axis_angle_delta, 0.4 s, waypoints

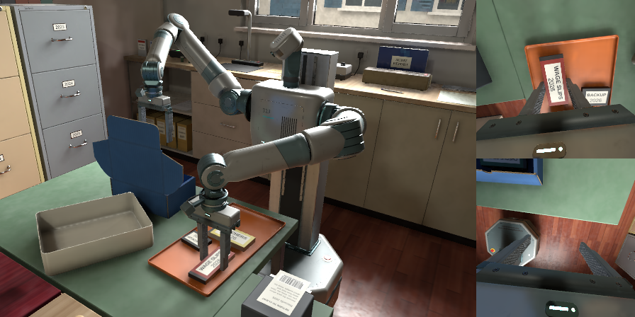R 347 -441 870, 0 0 -100, 0 -100 0, 128. L 733 129 761, -1 0 -100, -1 -100 0, 54. Base. Camera 1378 597 1401, -78 -49 -40, -54 84 3

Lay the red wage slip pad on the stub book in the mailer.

right position: 0.0 0.0 0.0; rotation: -0.84 0.54 0.04 0.1
left position: -1.5 -1.2 4.3; rotation: 0.01 0.02 -1.00 3.4; gripper: 4.7
base: 0.0 0.0 0.0
